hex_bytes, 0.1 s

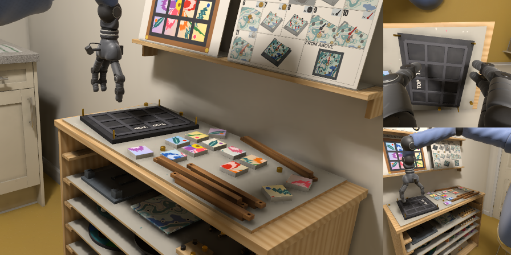R -261 360 1365, -1 100 -1, -62 0 79, 117, tips 0 -72 177, 15 68 178, -15 68 178. Base. Camera 493, 2 33 94, 100 -7 0

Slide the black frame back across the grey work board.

72A76E8B67F97FB86C41C8007AE801800800800800800800800800800
